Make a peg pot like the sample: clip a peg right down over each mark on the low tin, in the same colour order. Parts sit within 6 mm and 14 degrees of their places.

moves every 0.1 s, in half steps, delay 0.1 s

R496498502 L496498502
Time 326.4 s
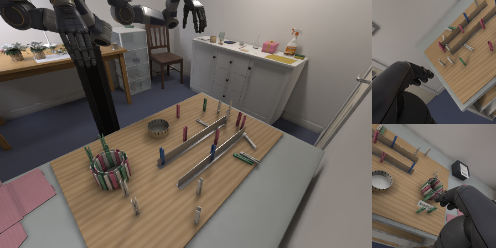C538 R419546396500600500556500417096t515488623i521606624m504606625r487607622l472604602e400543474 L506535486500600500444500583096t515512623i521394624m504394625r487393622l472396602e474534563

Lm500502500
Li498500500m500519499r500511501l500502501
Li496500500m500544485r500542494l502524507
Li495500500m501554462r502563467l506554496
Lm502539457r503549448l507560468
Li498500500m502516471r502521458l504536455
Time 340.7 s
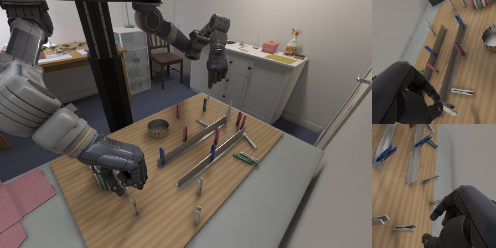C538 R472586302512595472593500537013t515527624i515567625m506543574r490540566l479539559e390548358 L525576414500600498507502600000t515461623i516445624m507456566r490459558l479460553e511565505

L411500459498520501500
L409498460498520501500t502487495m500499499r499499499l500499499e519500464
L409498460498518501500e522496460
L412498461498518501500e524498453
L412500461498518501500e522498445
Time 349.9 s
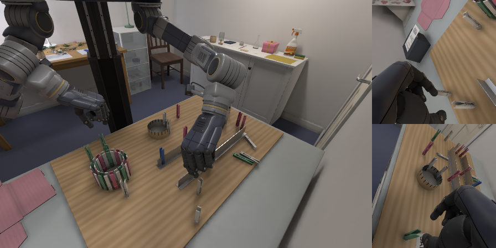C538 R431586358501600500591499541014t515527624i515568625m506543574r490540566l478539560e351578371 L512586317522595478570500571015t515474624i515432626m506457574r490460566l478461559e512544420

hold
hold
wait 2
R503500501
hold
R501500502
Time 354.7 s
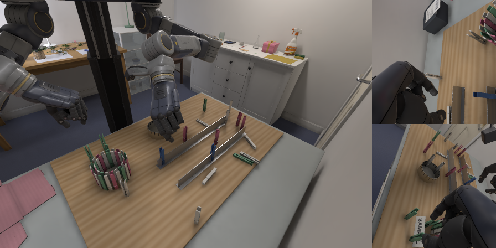C538 R418576346500600500590500544014t515527624i515568625m506543574r490540566l478539560e343568365 L495580336539592491517503598015t515474624i515432625m507456574r491460565l479461560e521543432

R465474474500498500500e465454484 L537514404498518486500r500500501e470490450
R481486486e481472491 L538514406498518486500e464492446
L538514406496520486500e457494444
L536514411496518486500e451496445
L533514419495516487500e447498446
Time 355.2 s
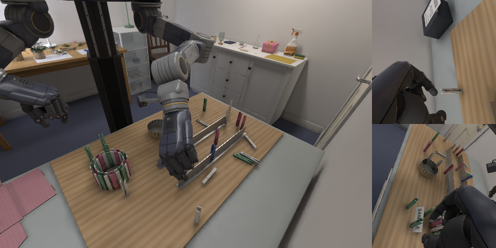C538 R413573342500600500589500545014t515527624i515568625m506543574r490540566l478539560e338562363 L505584311547587483533500594015t515475624i515432625m507456574r491460566l479461560e513541420

L525510435496514491500t500499501e447500453
L518506455497510493500e457498464
L508502479
L503500497
L501498502
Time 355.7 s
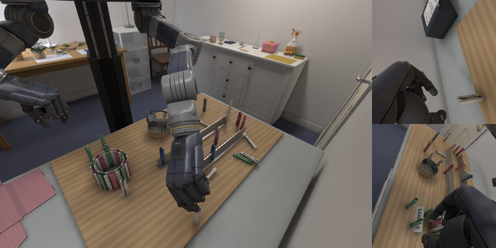C538 R413573342500600500589500545014t515527624i515568625m506543574r490540566l478539560e338562363 L510586297551583478541499591015t515474625i515432625m507456574r491460566l479461560e502540410

hold
hold
L499514503500502500500
L499532503500504500500
L500544504
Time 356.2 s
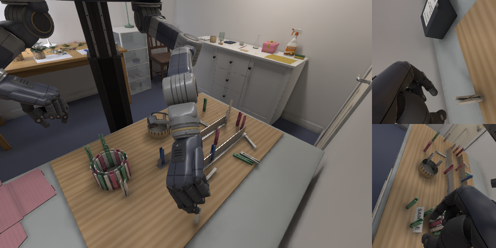C538 R413573342500600500589500545014t515527624i515568625m506543574r490540566l478539560e338562363 L510589297551583477542500591015t515474625i515432625m507456574r491460566l479461560e501541410

L500544504t500496500
L500534504t500494500i499502501
L500522504t500494500
L500510504t500494499i500504500
Lt500494500i501507500
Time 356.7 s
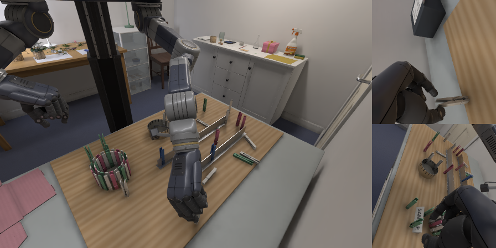C538 R413573342500600500589500545014t515527624i515568625m506543574r490540566l478539560e338562363 L510598297551583476542500591007t515467625i515434626m507456574r491460566l479461560e499546410

Lt500495500
Lt500496500i501506500
Lt500498499i500503499
Lt501492497i501510497m500500499r499499499l500500499
L499488503t501485494i502515494m500500497r500500497l501500497
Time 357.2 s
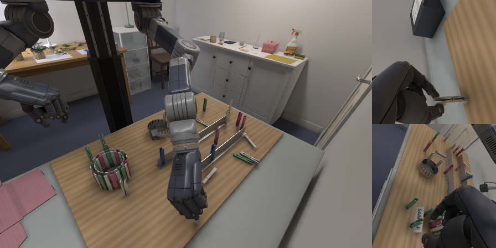C538 R413573342500600500589500545014t515527624i515568625m506543574r490540566l478539560e338562363 L510598297551583476542500591001t515464625i515439626m507456574r491460565l479461560e499546410

L499472503t502482493i503517493r500500497
L500452504t502484494i503516494m500500497r500500497l501499497
L500438504m500500497r500500497l501500497
L500432504m500500497r500500497l500500498e509466501
L500434504m500500497r500500497l500500498e507462495
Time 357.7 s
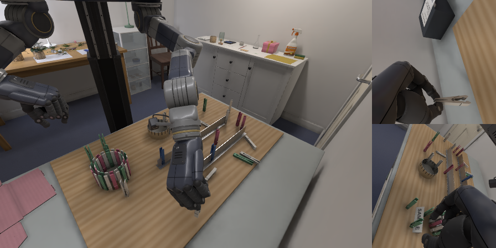C538 R413573342500600500589500545014t515527624i515568625m506543574r490540566l478539560e338562363 L510585297551583476542500591000t516460623i517443625m507456569r490460560l479461555e502540410

L499446503500498500500
L497462503498494501500m500500497r500499498l500499498
L493478514498490501500
L489492531498488501500m500500497r499499498l500499498
L481498552498484501500
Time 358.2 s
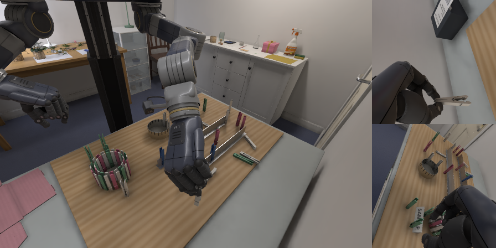C538 R413573342500600500589499545014t515527624i515568625m506543574r490540566l478539560e338562363 L509576299552583478537501593000t515460623i517443625m507456565r491459558l479460552e504535410

L471500569498482501500
L463500583498482501500m500499498r500498499l500499499
L459500589498482501500e537502541
L458500591498480501500
L459500593498480501500
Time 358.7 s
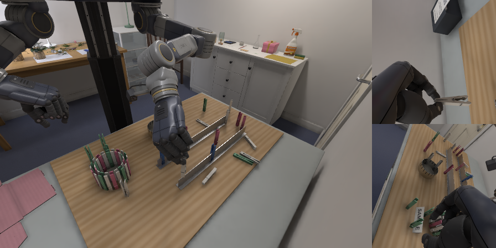C538 R413573342500600500589500545014t515527624i515568625m506543574r490540566l478539560e338562363 L500576320554583485522504598000t515460623i517443625m507455562r490457556l478458551e515536421

L458500591498482501500
L458500591498482501500e513506521
L459500593500480500500
L459500593500480500500
L458500591500480500500e497510499
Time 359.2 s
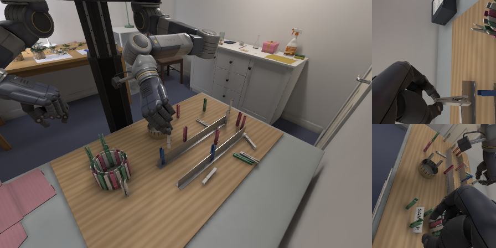C538 R413573342500600500589500545014t515527624i515568625m506543574r490540566l478539560e338562363 L489576345556583492504507600000t515460623i517443625m507455562r490457556l478458551e520539428

L458500591500482500500e496506495
L461500586500482500500
L463502581500484500500
L470500563500486500500
L480500545502490499500
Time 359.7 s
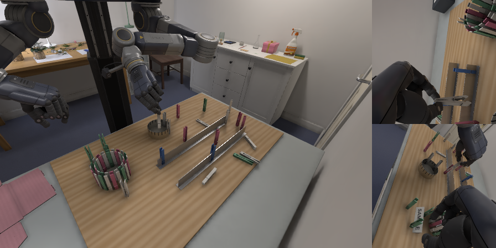C538 R413573342500600500589500545014t515527624i515568625m506543574r490540566l478539560e338562363 L479576368556583499488510599000t515460623i517443625m507455562r490457556l478458551e518542428

L489500524
L496502510502498499500
Lt503486495
hold
hold
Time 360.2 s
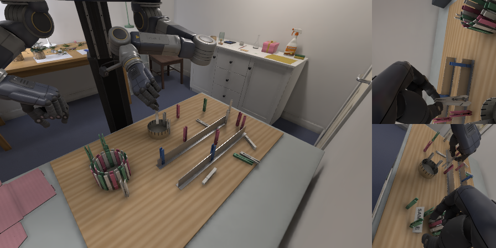C538 R413573342500600500589500545014t515527624i515568625m506543574r490540566l478539560e338562363 L477577372557582501485509598000t516460623i517443625m507455562r490457556l478458551e516544426

R499498503
hold
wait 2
R512508512 L500504504501506497500
R525518524498502501500 L496512506503510497500e507494506
R540528537499504503500 L498532505501508497500e507506510
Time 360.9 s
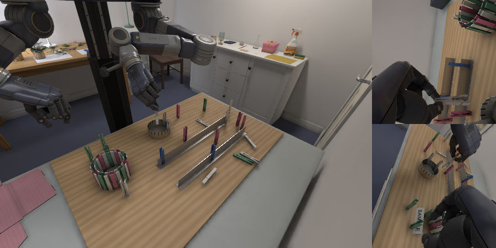C538 R415574343500600500589500545014t515527624i515568625m506543574r490540566l478539560e338562364 L477578373558582500488508599000t516460623i517443625m507455562r490457556l478458551e517544426

R550534546501506502500 L500548504e503518512
R556538550500506500500 L502556504t503487495i502512495e500522511
R553538549499506498500 L501554502e499520509
R541530539 L498548501
R528520530500504500500 L499542503
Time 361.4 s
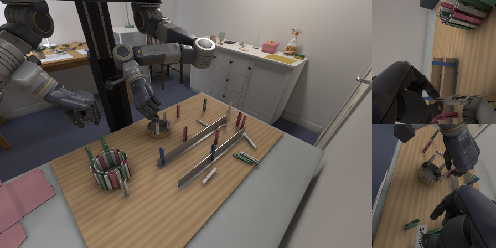C538 R429585356500600500592500540014t515527624i515568625m506543574r490540566l478539560e344570367 L477592373558581499490508599000t517460623i517443625m507455562r490457556l478458551e517549428

R515512515 L499532503
L499522503t502490497i501509497
L498510501t500497499i500503499
R499498503 L498504501t500501500i500499500
L501504502t501501500i500500499
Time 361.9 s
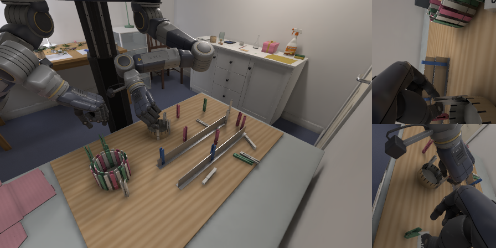C538 R431586358499600500592501539014t515527624i515568625m506543574r490540566l478539560e345571367 L476597373558581499490508599000t515462624i516440625m507455562r490457556l478458551e516551429

Lt501502499i500499499
Lt501502499i500498499
L499496503t500510500i499493500m500501505r500502504l500502504
L499482503t499510501i499492501m500502507r500501504l500501503
L500466500t499507501i499496501m499501508r500502507l501502506
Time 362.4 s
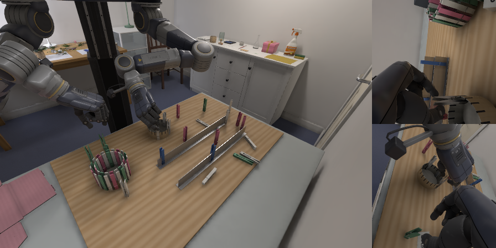C538 R431586358499600500592500539014t515527624i515568625m506543574r490540566l478539560e345571367 L477596373558581499490508599012t516471624i516433625m507456567r490459559l478460554e517551429

L505458487500504500500m499500506r500501505l501500503
L514456470501506502500m500500505r500500504l500500503e511468500
L525466450503510501500m500500502r500500502l500500502e514464503
L530480433502514499500m500500502r500500502e513472505
L536490422503516501500e511478506
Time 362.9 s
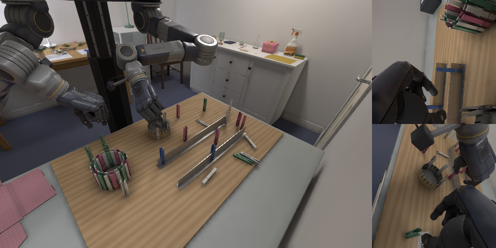C538 R431586358499600500592501539014t515527624i515568625m506543574r490540566l478539560e345571367 L480588364558582497496506600014t515474624i515432625m506457573r490460565l478460558e519545429

L540494416503518501500r500500501l501500501e509482505
L541496411501520502500e504484500
L541498411500520500500e499486494
L541498411500518500500e495488487
L541498411501518502500e490490482
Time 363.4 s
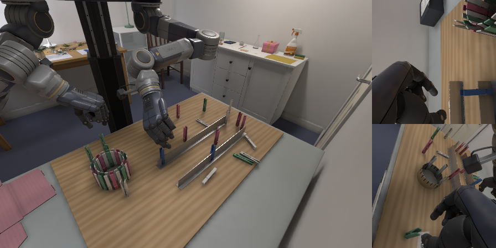C538 R431586358499600500592501539014t515527624i515568625m506543574r490540566l478539560e345571367 L493587337556582489514504599014t515474624i515432625m506457574r490460566l479460559e519539428

L541498411503520501500e485488476
L541498411502520499500e478490468
L541498411500520500500e470496460
L541498413500520500500e464496457
L539498418500518500500
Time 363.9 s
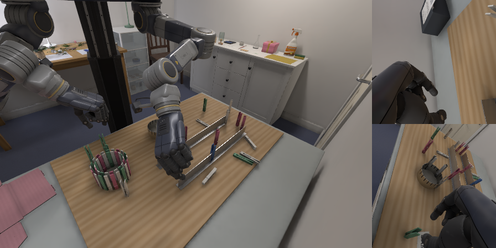C538 R431586358499600500592501539014t515527624i515568625m506543574r490540566l478539560e345571367 L504586311553583481532501595014t515474624i515432625m506457574r490460566l479460559e513536419

L534498427500516500500
L524500444500512500500
L515500463499508498500
L506500484499506498500
L501500497500502500500
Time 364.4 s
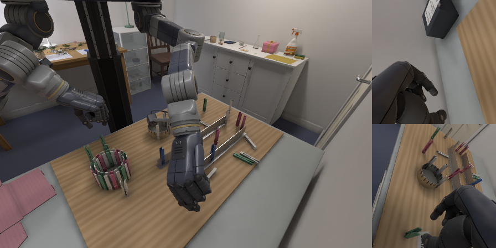C538 R431586358499600500592500539014t515527624i515568625m506543574r490540566l478539560e345571367 L510586297551583477541500591014t515474624i515432625m506457574r490460566l479460559e503537410

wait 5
L500498504
hold
L500498504
hold
hold
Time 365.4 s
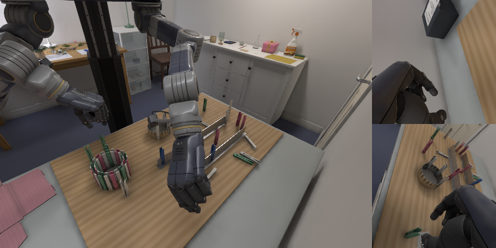C538 R431586358499600500592500539014t515527624i515568625m506543574r490540566l478539560e345571367 L510586297551583477541500591014t515474624i515432625m506457574r490460566l479460559e502537410

R499518503
R498538501500498500500
R498544501
R500542500t500504500i500496500
R501532502t500505500i500495500
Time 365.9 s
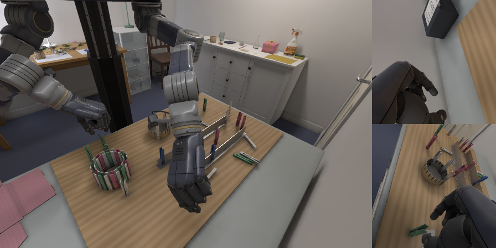C538 R431594358499600500592500540014t515527624i515568625m506543574r490540566l478539560e345574370 L510586297551583477541500591014t515474624i515432625m506457574r490460566l479460559e502537410

R499520503t500505500i500495500
R499508503t500504500i500495500
R499502503t500504500i501495500
Rt500504500i501495500
Rt500504500i501495500
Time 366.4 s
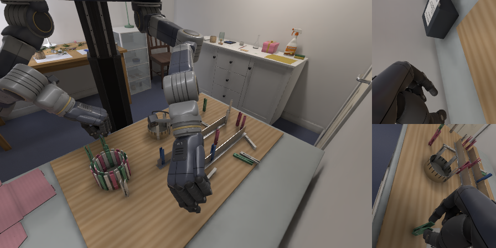C538 R431598358499600500592500540003t515534625i516560626m506543574r490540566l478539560e344577373 L510586297551583477541500591014t515474624i515432625m506457574r490460566l479460559e502537410

Rt500503499i500496499
R501496502t501509497i501491497m500500498r500500498l501501498
R501486502t501515494i502486494m500500497r500500497
R499472503t502516494i503485494m500500497r500500497l501500497e499484483
R499452503499504498500t502517494i503484494m500500497r500500497l500500498e500476478
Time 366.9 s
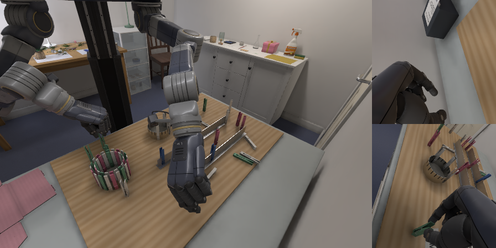C538 R431596357499600500592500540000t515535624i516558625m506544572r490540563l479540558e345576372 L510586297551583477541500591014t515474624i515432625m506457574r490460566l479460559e502537410

R502436504499508498500t501516495m500500497r500500497l500500498e505474476
R517432515501512497500m500500497r500500497l500500498e514472472
R533436527501516497500m500500497r500500497l501501498
R555450542501520497500
R572466552501522497500t503515495m500500497r500501498l500501498
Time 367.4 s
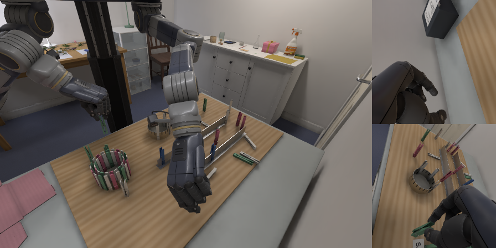C538 R436580361501600500596499529000t515537624i517557626m506544567r490540559l479540554e347570365 L510586297551583477541500591014t515474624i515432625m506457574r490460566l479460559e502537410

R576484557501520497500
R576496557501520497500m500500497r499501498l500500498
R576500557498520496500
R573498554498520496500e562488493
R558498545501514497500m500501499r500502499l500501499e552486495
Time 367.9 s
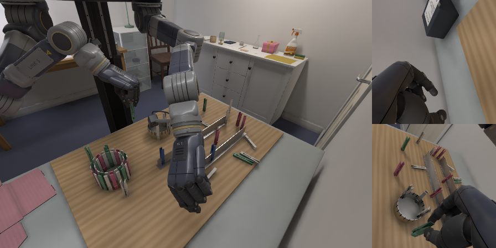C538 R458577376504600500599496511000t516536624i517557626m506544563r490541557l479541552e363567361 L510586297551583477541500591014t515474624i515432625m506457574r490460566l479460559e502537410

R542500532501510497500
R520500517
hold
L497498503
hold
